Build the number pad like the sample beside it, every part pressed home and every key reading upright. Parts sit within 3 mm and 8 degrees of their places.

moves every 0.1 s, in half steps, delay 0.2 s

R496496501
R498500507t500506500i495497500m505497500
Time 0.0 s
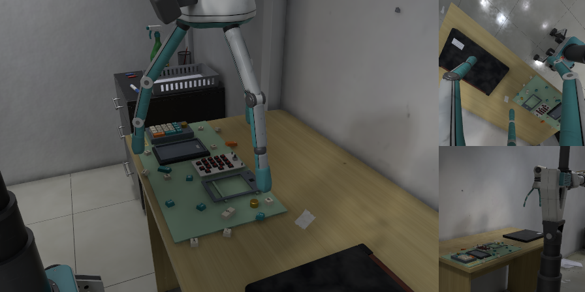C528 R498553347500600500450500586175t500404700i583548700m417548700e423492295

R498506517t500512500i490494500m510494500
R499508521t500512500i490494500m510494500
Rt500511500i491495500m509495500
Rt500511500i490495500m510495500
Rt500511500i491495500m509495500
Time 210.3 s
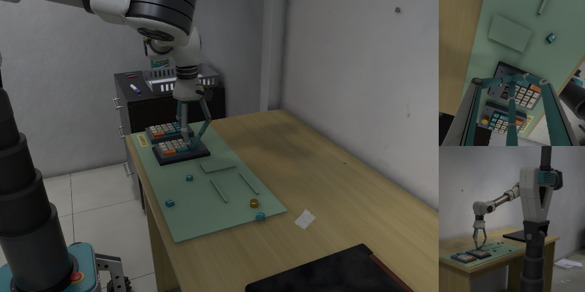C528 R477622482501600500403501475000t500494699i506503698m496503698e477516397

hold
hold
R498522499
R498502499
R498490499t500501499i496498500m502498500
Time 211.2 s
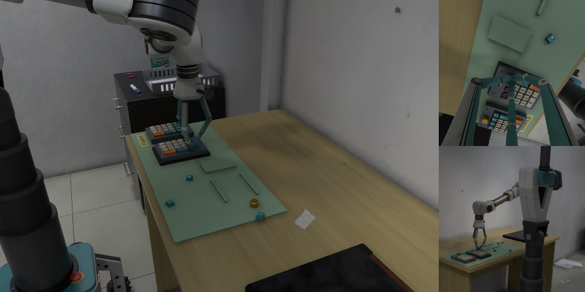C528 R477621482500600500403500476001t500492699i506503700m494503700e477516397

R498488468500566500500
R499490457500586500500e491504451
R500490452500600500500
R499494451500608500500
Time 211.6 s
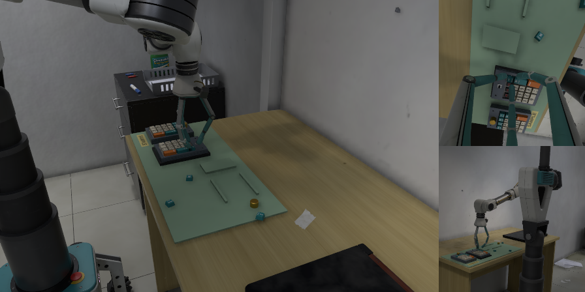C528 R477619479500600500400500498026t500480699i517510700m483510700e477515392

R499496449500610500500
R498498447500610500500
R498498447500610500500e478512442
R499498449500612500500e479508444
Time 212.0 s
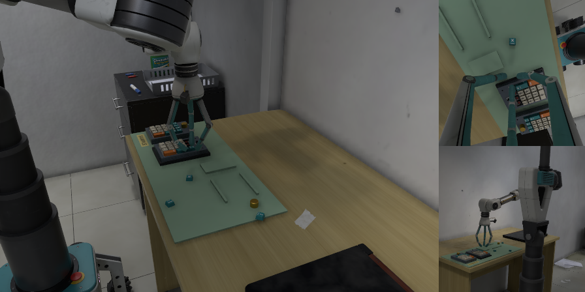C528 R477618470500600500418500557027t500480699i517510700m483510700e475517382

R499498449500612500500
R499500449500612500500
R499500449500610500500
R498508453500602500500
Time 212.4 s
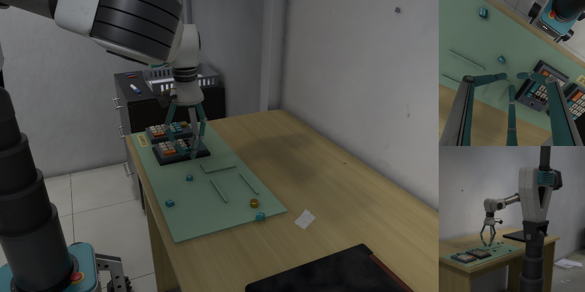C528 R478618461500600500471500596027t500480699i517510700m483510700e471519373

R499516459500590500500
R498524469501568502500e482510472
R499526480500546500500
R497522490500524500500
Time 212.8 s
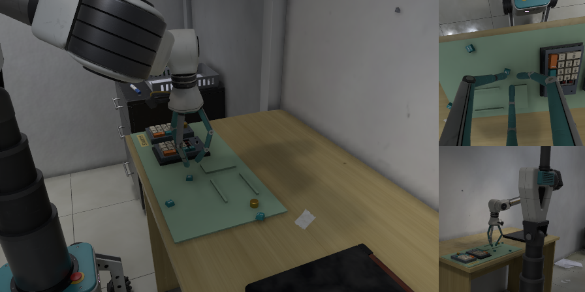C528 R478619452500600500532500595027t500480699i517510700m483510700e466522364

R497516497
R498508501
hold
hold
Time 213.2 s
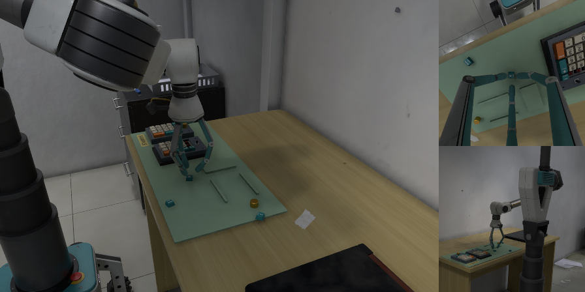C528 R478623449500600501551500586027t500480699i517510700m483510700e465524362

hold
R496506501
R496514501498498499500
R496520499
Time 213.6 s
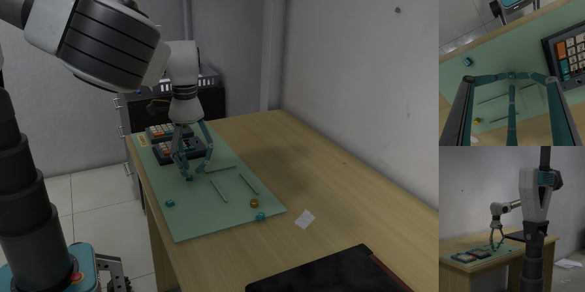C528 R478624449500600501551500586027t500480699i517510700m483510700e465524362

R496518501
R496514501
Rt500502500i497498500m502498500
Rt500508500i496497500m504497500
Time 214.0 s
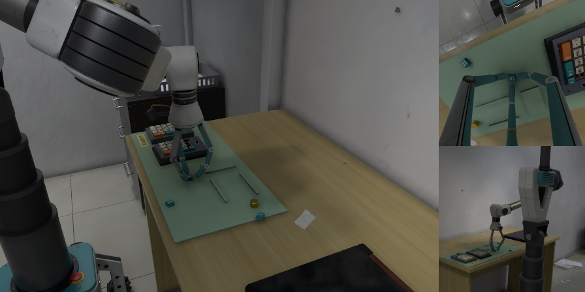C528 R477627449500600500551500586027t500480699i517510700m483510700e465526363

R498500501t500504500i496497500m504497500
Rt500504500i495497500m505498500
Rt500501500i499500500m501500500
Rt500505499i495497498m505498498
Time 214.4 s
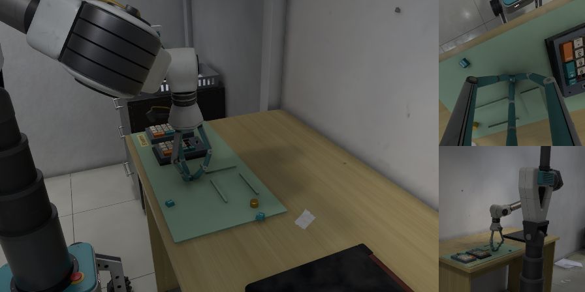C528 R477628449500600500551500586017t500485699i513508700m487507700e465526364

R498496501
R498486501t500505499i495496498m504497499
R499472502500498500500m503498499
R498456509500490500500i495495498
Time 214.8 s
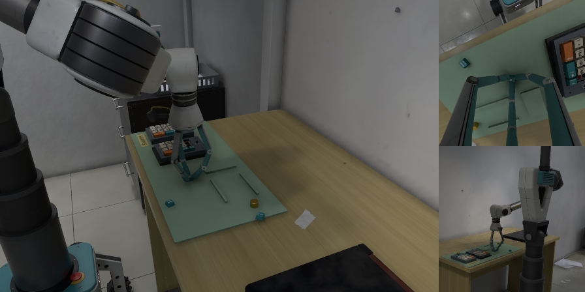C528 R477628449500600500551500586014t500487699i512508699m490506699e465526364

R496448518499478502500
R498450532497458505500
R498460546494436508500
R498474561494414510500e537478569
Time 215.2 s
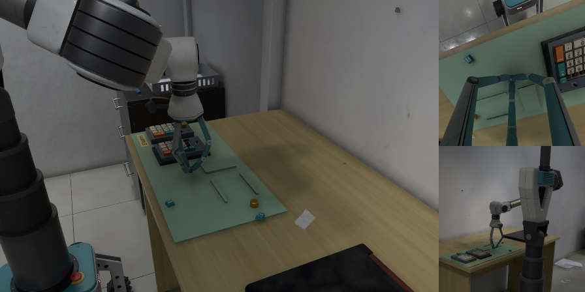C528 R477621450500600499543501590013t500487700i512507699m490506699e465524363

R496488569495400514500
R495494574496394516500
R495498576496392518500
R495498576501390518500
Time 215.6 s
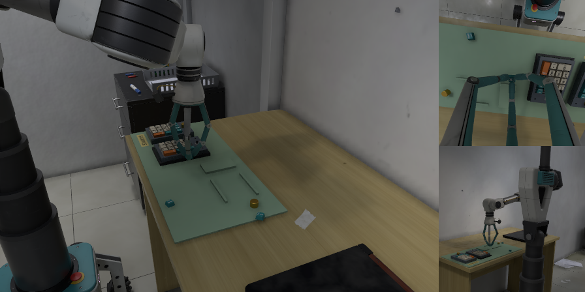C528 R477617460494600495493505600013t500487700i512507699m490506699e471520374

R495498576501390520500i496495498m502498499
R497496575504390522500e515492595
R495498576506394523500e511492596
R496502569506402523500
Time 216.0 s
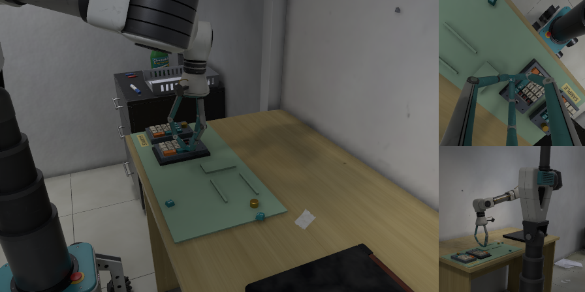C528 R476617473488599489433500575013t500487700i512507699m490506699e476520391

R496508561508414521500
R498510546506434515500
R498514530505456511500
R498512515503476505500
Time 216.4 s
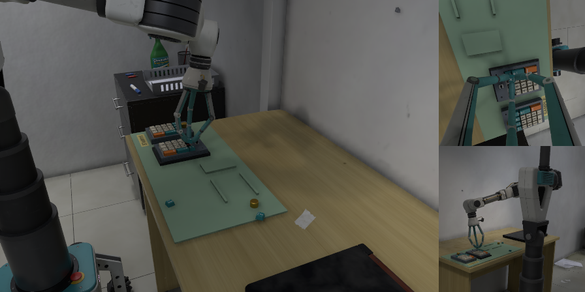C528 R476618485482597484404487526013t500487700i512507699m490506699e477519408

R498508507
hold
R498500501
hold
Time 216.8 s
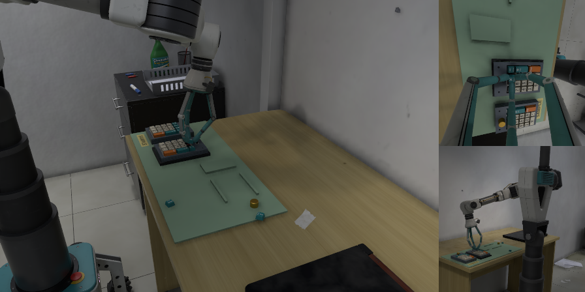C528 R476620487481597483402483511013t500487700i512507699m490506699e477521413

hold
R496506499498498499500t500505498i496494498m501499500
R496512499497496497500
R496514499
R498508501
R498504501
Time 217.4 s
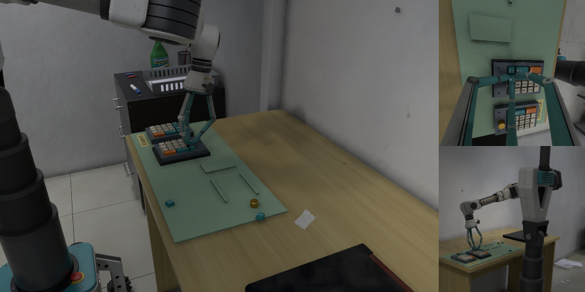C528 R475622487482597482402483511014t500487699i512507699m490506699e476522414

hold
R498500501
Rt500504499i497496499
Rt500501500i499499500m501500500
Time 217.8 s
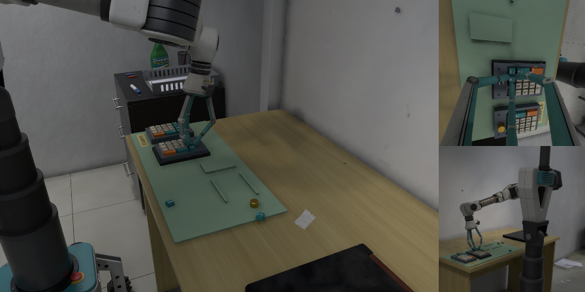C528 R475623487483597481402484510014t500487699i513507699m490506699e476522414

Rt500499500i501500500m499500500
R496500501t500499500i501501500m499501500
Rt500498500i502501500m498501500
Rt500497500i503501500m497502500
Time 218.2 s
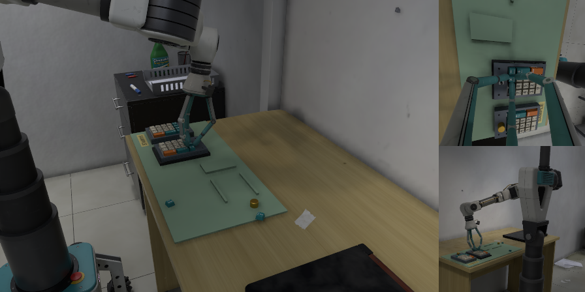C528 R476623487483597481402484510015t500486700i513507699m490506699e476522414

Rt500496500i504502500m497502500
Rt500496500i502501500
Rt500496500
hold
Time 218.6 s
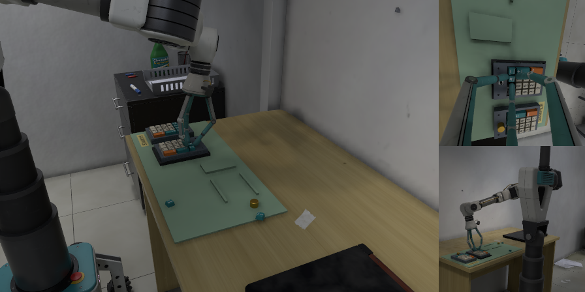C528 R475623487483597481402484510020t500484699i516509699m487508699e476522414

Rt500497501
R501494502t500497501
R501490502
R499482502506500492500
R492478502516500483500t500502500i497499500m502499500
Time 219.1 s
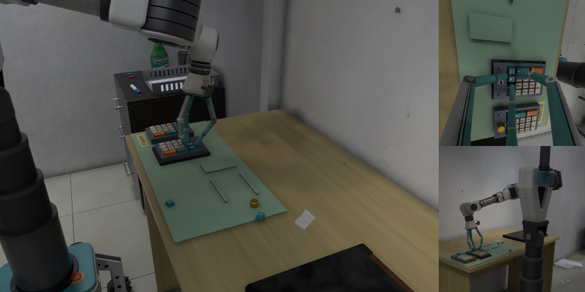C528 R475623487483597481402484510024t500481699i517509699m486509699e476522414

R486478502523500477500t500505500i496498500m504498500
R483482498525500477500i496498500m504498500
R485488500521500480500t500505500i496498500m504497500
R488492501517500485500t500505500i496498500m503497500e500496461
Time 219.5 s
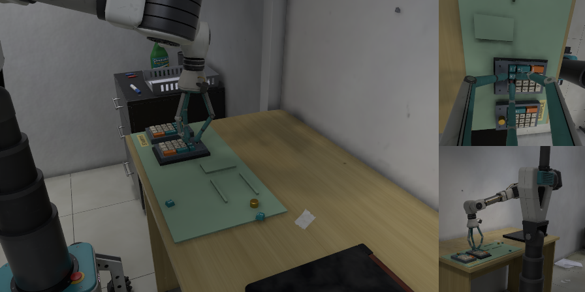C528 R475620488492599490401493509018t500483699i514508699m488507699e477521408

R492494502t500505500i496498500m504497500
Rt500505500i496497500m504498500
R496498501t500505500i496497500m504498500
Rt500505500i496497500m504498500
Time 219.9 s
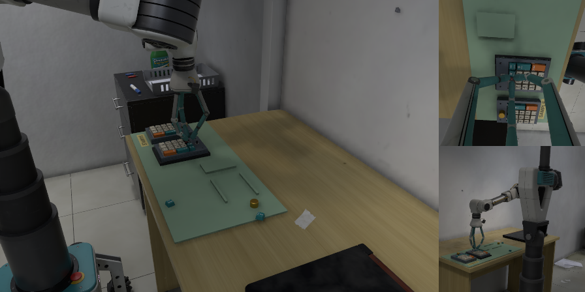C528 R474619488500600500400500509007t500490699i509505699m493504699e477520401

Rt500505500i496498500
Rt500502499i497499499m503498499
Rt500505498i493496497m507496497
R501500496t500505498i493496497
R505506486
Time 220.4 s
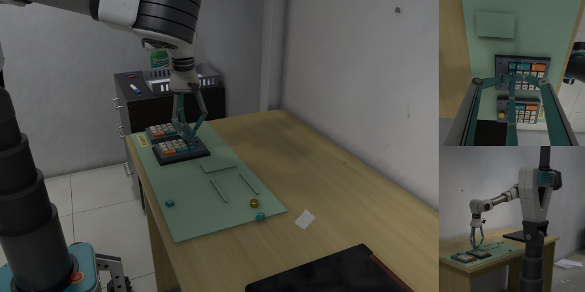C528 R474619488500600500400500509000t500494700i506503700m495503700e477520401

R506510484
R503512489
R499510496
R498508501
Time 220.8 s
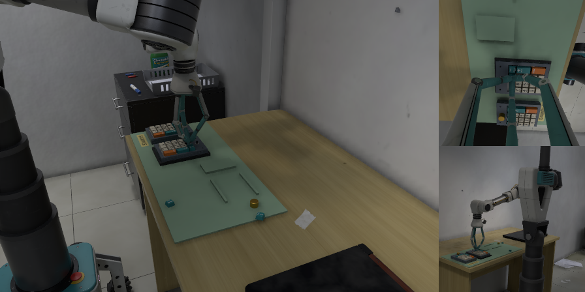C528 R475620486500600500400500509000t500494699i505503700m496503700e477520399

R498504501499496498500
R499502502499486498500
R498500501500480500500
R498500501500484500500
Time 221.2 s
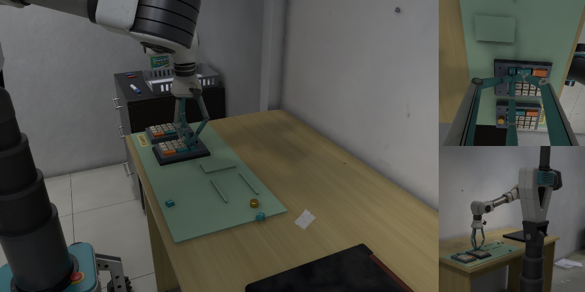C528 R475622486500600499400500507000t500494699i505503700m496503700e477521399

R498500501500490500500
hold
R496502501
R496506501
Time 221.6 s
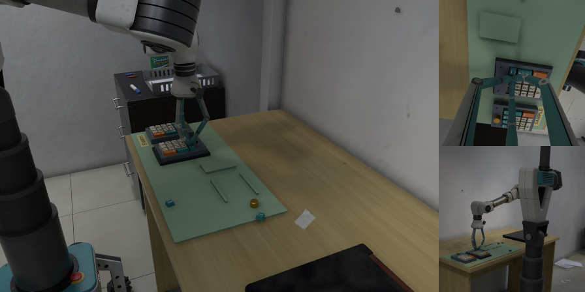C528 R475622486500600500400500498000t500494699i505503700m496503700e477521399

R496514501
R498526501
R498534501
R498540501
